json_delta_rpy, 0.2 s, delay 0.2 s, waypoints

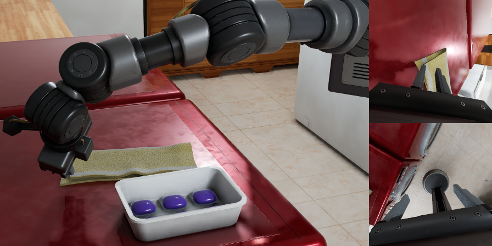R 386 25 1257, 0 0 -100, 0 -100 0, 110. L 483 694 1032, 34 -58 -74, 1 -79 62, 24. Camera -110 1457 1523, 39 -83 -40, -90 -44 1

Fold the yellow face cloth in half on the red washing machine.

{"right": {"position": {"x": -0.2, "y": 0.0, "z": 0.0}}, "left": {"position": {"x": -11.4, "y": 18.9, "z": 34.0}, "rotation": {"roll": -0.3, "pitch": 0.6, "yaw": 0.2}}}
